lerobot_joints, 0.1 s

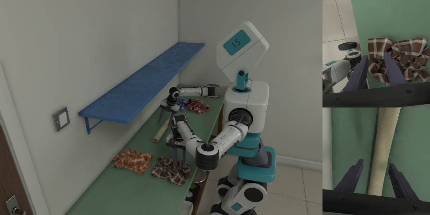R joints 63 33 -62 86 54 -88 -46, 598 -194 58, 31 0 -95, -95 0 -31, 61. L joints 102 77 -101 133 92 -89 -34, 322 303 118, 0 0 -100, 100 0 0, 38. Torso joints 323. Base. Camera -15 1346 999, 34 -83 -44, -93 -36 -4
{"right_j1.pos": 63.5, "right_j2.pos": 32.6, "right_j3.pos": -61.6, "right_j4.pos": 85.9, "right_j5.pos": 53.9, "right_j6.pos": -87.7, "right_j7.pos": -45.7, "right_grip.pos": 48, "left_j1.pos": 102.1, "left_j2.pos": 77.2, "left_j3.pos": -101.0, "left_j4.pos": 133.3, "left_j5.pos": 92.5, "left_j6.pos": -88.8, "left_j7.pos": -34.0, "left_grip.pos": 30, "t1.pos": 323.3, "forward.pos": 0.0, "left.pos": 0.0, "turn_left.pos": 0.0}

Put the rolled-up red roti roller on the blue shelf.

{"right_j1.pos": 61.4, "right_j2.pos": 34.6, "right_j3.pos": -62.0, "right_j4.pos": 90.5, "right_j5.pos": 51.2, "right_j6.pos": -85.7, "right_j7.pos": -43.0, "right_grip.pos": 42, "left_j1.pos": 102.1, "left_j2.pos": 77.2, "left_j3.pos": -101.0, "left_j4.pos": 133.3, "left_j5.pos": 92.5, "left_j6.pos": -88.8, "left_j7.pos": -34.0, "left_grip.pos": 30, "t1.pos": 323.3, "forward.pos": 0.0, "left.pos": -0.1, "turn_left.pos": 0.0}
